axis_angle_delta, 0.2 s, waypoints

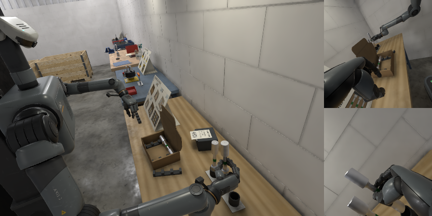R 649 -348 987, 56 83 0, 83 -56 0, 8, tips 15 34 123, 24 57 125, 6 59 124, -14 42 56. L 421 263 982, -5 -21 -98, -44 88 -17, 17, tips 16 -24 123, 26 -70 125, 6 -44 75, -13 -40 66. Base. Camera 273 -745 1548, 30 83 -48, 91 -40 -13

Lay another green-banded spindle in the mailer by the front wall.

right position: -0.1 0.2 0.3; rotation: -0.23 -0.97 0.04 0.1; gripper: 0.0; thumb: 0.7 2.9 -1.3; index: -0.1 -1.6 -0.7; middle: 0.0 -1.3 -0.7; ring: 0.0 0.0 0.0
left position: -0.1 0.1 0.0; gripper: 1.6; thumb: 0.0 0.0 0.0; index: 0.0 0.0 0.0; middle: 0.0 0.0 0.0; ring: 0.0 0.0 0.0
base: 0.0 0.0 0.0
